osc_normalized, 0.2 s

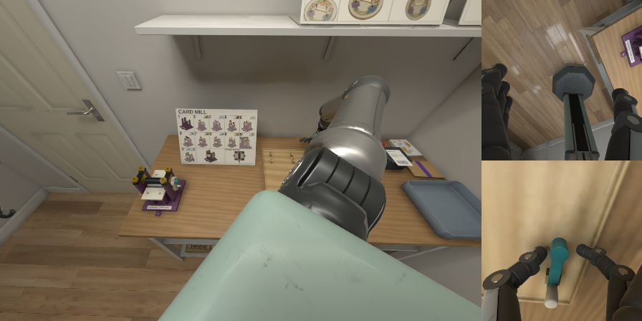R 154 -848 31, 2 -4 -100, 77 -64 4, 37, tips 0 -28 145, 23 103 129, 0 26 147, -23 102 129. L 594 191 373, 0 0 -100, 0 -100 0, 126, tips 0 76 145, 23 -74 147, 0 -74 147, -23 -74 147. Base. Head -54 48. Camera 100 -67 702, 39 -54 -75, -81 -59 0

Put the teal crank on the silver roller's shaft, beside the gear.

[0.000, 0.000, 0.000, 0.000, 0.000, 0.000, 0.47, 0.000, 0.020, 0.000, 0.000, 0.000, 0.000, 0.000, -0.019, 0.000, 0.000, 0.000, 0.000, 0.000, 0.000, 0.000, 0.000, 0.000, 0.000, -1.00, 0.000, 0.000, 0.000, 0.000, 0.000, 0.000, 0.000, 0.000, 0.000, 0.000, 0.000, 0.000, 0.000, 0.000, 0.000, 0.000, 0.000]
